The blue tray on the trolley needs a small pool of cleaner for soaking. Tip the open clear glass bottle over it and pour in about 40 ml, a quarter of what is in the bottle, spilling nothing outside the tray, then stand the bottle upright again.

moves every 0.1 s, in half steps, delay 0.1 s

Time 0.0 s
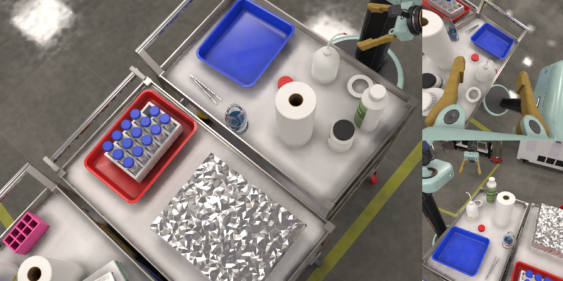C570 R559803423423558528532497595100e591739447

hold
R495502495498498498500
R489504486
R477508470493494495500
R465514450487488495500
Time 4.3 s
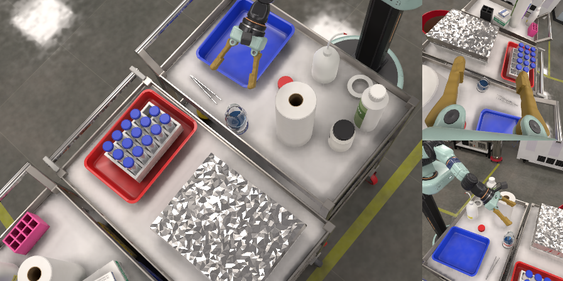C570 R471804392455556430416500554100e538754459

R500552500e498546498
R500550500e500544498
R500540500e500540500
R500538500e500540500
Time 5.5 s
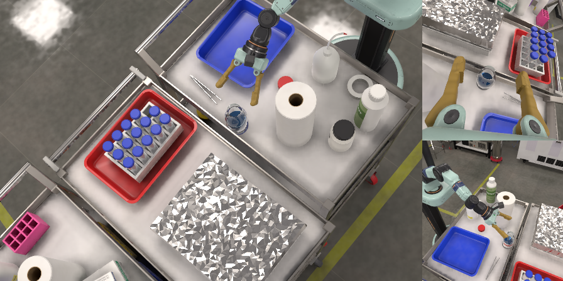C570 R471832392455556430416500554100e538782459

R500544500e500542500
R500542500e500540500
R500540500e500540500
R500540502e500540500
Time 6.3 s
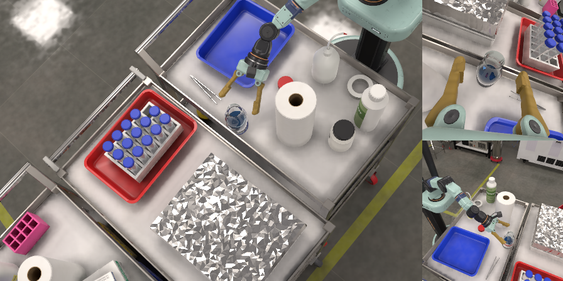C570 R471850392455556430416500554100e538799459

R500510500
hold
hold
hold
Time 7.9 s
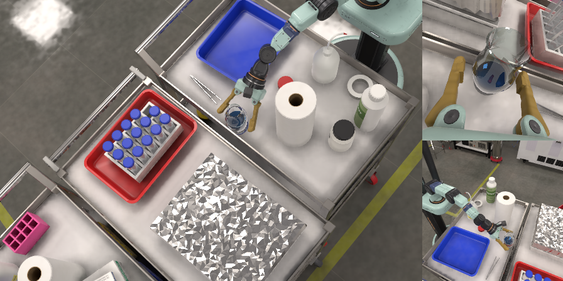C570 R467867386452556433419500558100e535818454

hold
R500500500500502500460
R500500500500502500460
R500500500500500500460
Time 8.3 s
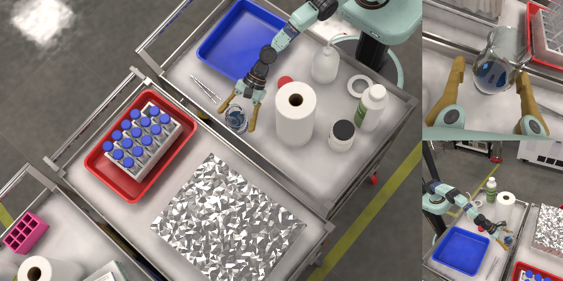C570 R467867386451556433419500559100e535818453

hold
hold
R500500500500500500460
R500500500500500500490
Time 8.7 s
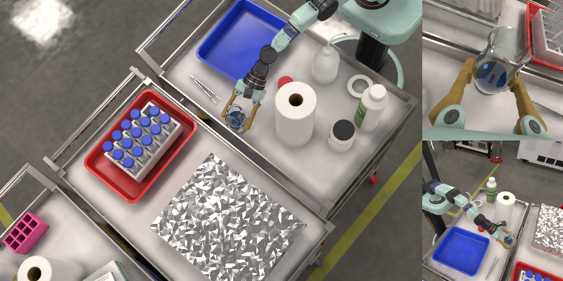C570 R467867386451556433419500559066e535818453

R500500500500500500490
R500498500500500500490
R500494500
R500484500
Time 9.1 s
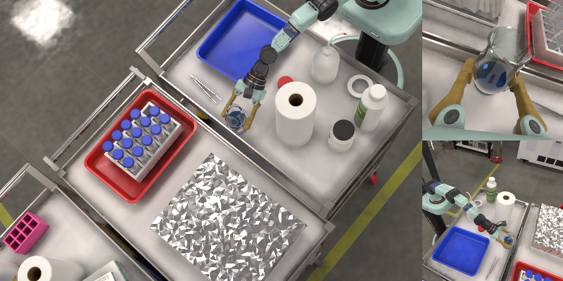C570 R467867386451556433419500559066e535818453

R500468500
R500454502
R500450502
R500450500
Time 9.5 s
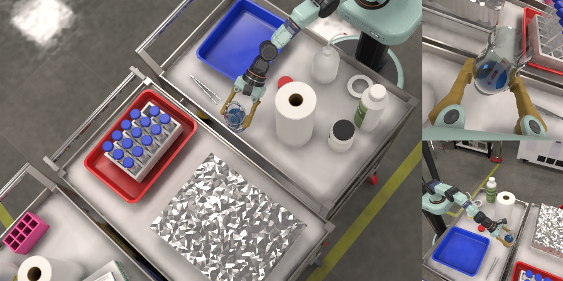C570 R467860386451556433419500559066e536815454

R500460500
R500476500
R500486500
hold
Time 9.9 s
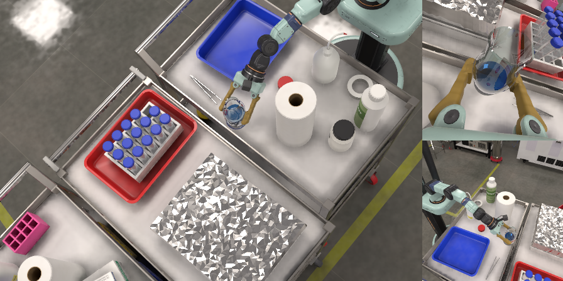C570 R467854386451556433419500559066e537812455

hold
hold
R502498502498502498500
R504494501495504495500
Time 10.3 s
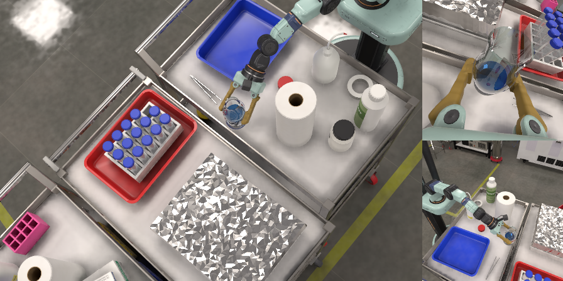C570 R467853386451556433419500559066e537812455

R511488502491508488500
R516482509488510482500
R523474522485512477500
R528472535482512473500
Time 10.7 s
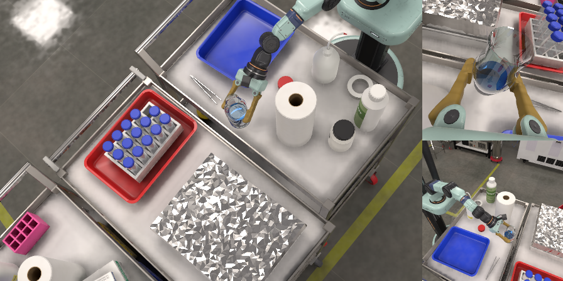C570 R469851387453556432424513564066e538808455

R533478550481508471500
R536488562483504471500
R539494573485504469500
R543498583484502467500
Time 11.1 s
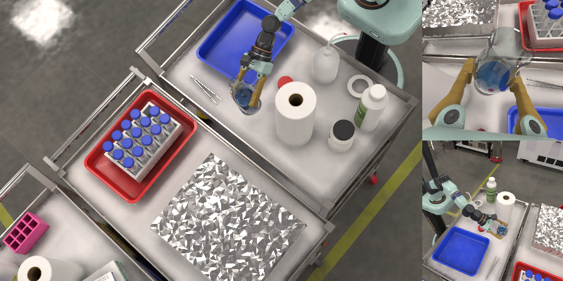C570 R476847398460556427433537564066e541797463

R546500590486500466500
R545502594486500466500
R545504594488500466500
R542506591490500465500
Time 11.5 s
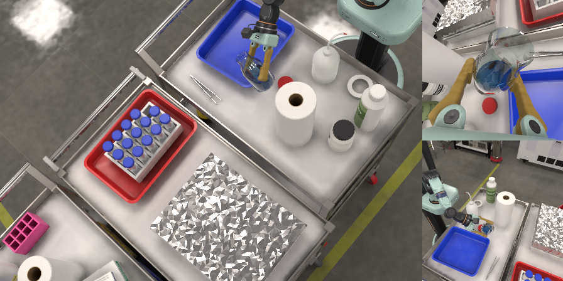C570 R485847417473555421445558560066e544789474

R541508585492500463500
R538508578494502462500
R533508565496506464500
R528510551496510464500
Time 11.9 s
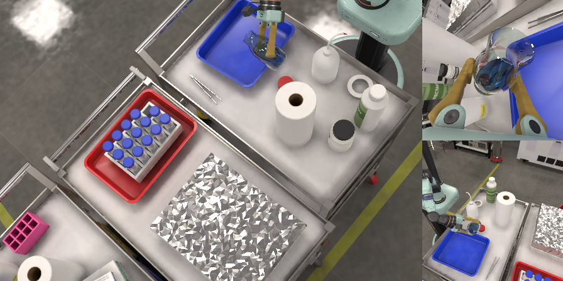C570 R494848435486556418464574557066e545787483

R519510533497512466500
R514510515497514468500
R507510503497518468500
R503510495497520468500
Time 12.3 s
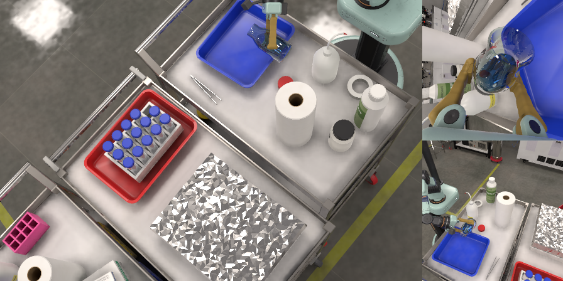C570 R497851440491556418489582557066e544788486

R502510491497520470500
R500508492496518474500
R498508492497516476500
R499508494497514478500
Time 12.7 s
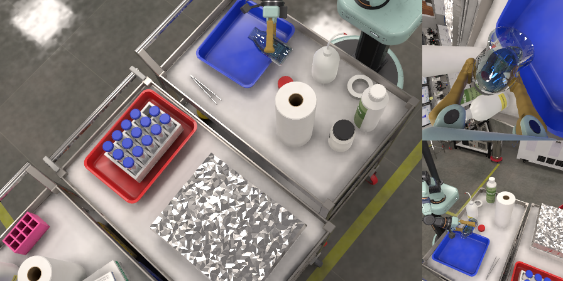C570 R497853439491556417514583554066e543789486

R499506496498512482500
R499504496499512486500
R499502496499508488500
R500502498498506490500
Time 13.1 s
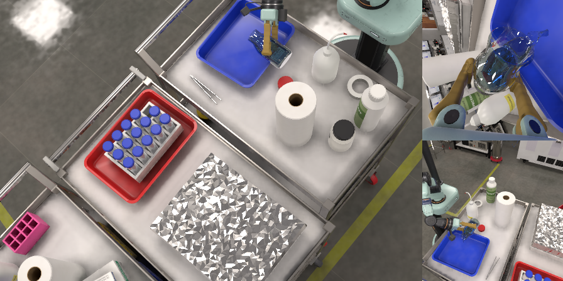C570 R497855437491556418530580552066e542789485

R498500498499504494500
R498500500499504496500
hold
hold
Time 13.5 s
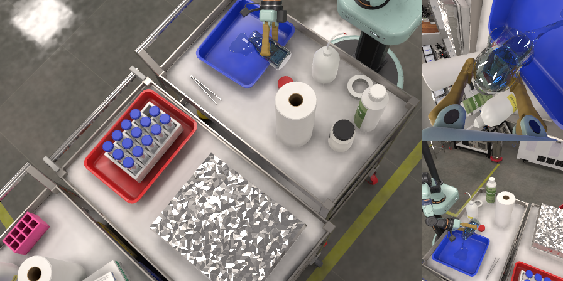C570 R496855437491556418535579550066e541790485

hold
hold
hold
R502498500
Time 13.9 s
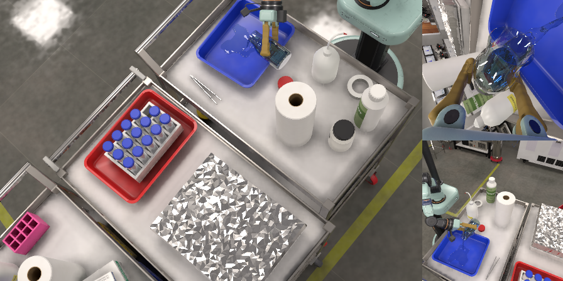C570 R496855437491556418535579550066e541790485

hold
hold
hold
hold
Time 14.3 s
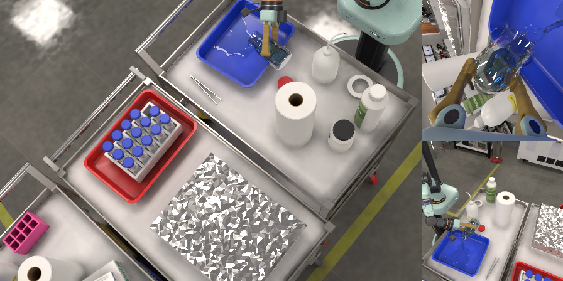C570 R497855437491556418535579550066e542790485

hold
hold
hold
hold
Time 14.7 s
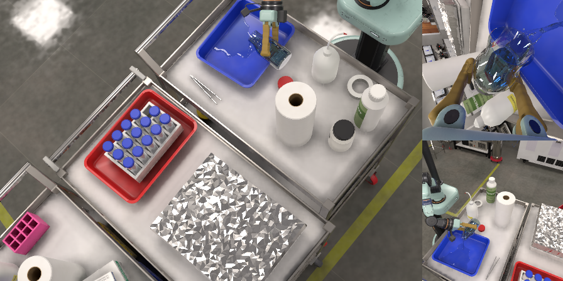C570 R497855437491556418535579550066e542790485

hold
hold
hold
hold
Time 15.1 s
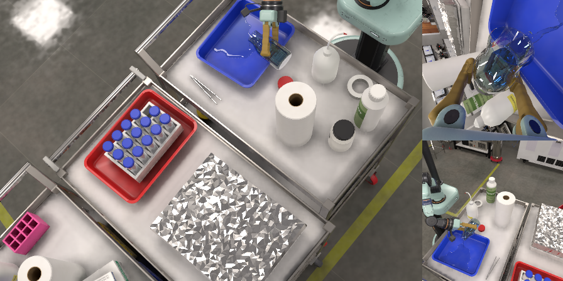C570 R497855437491556418535579550066e541790485

R500496502501496504500
R503494503502492510500
R504492507502488518500
R504488509501484524500
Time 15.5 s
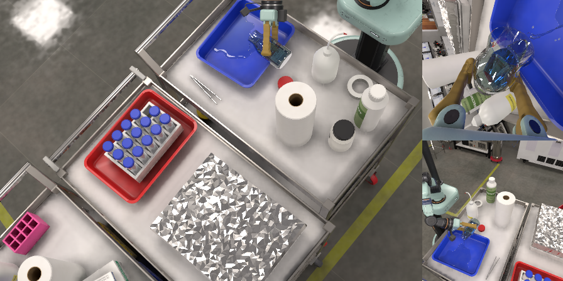C570 R497854437491556418529580552066e542790485

R505486511502482526500
R503488512502480528500
R500488510503480530500
R500488508503480530500
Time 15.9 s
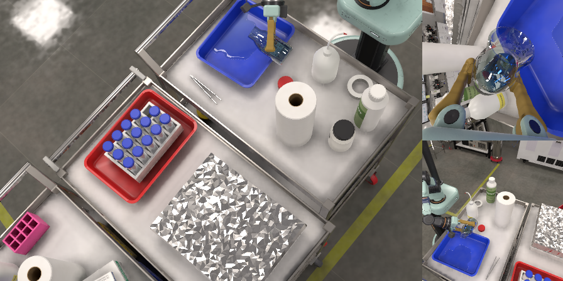C570 R498852440491556418504583556066e543788486

R497488505503480530500
R494488499503480532500
R488488482503484532500
R480488465503488534500
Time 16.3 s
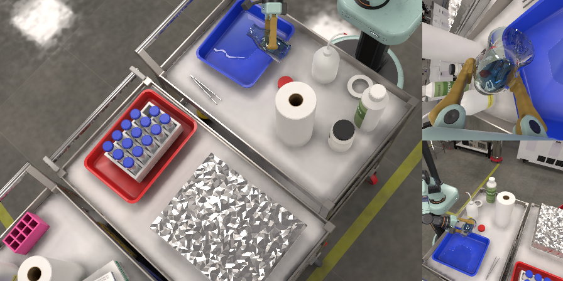C570 R497850440491556418480580557066e544788486

R474490446505492534500
R469490431506494536500
R464492420508496535500
R460492412508498535500
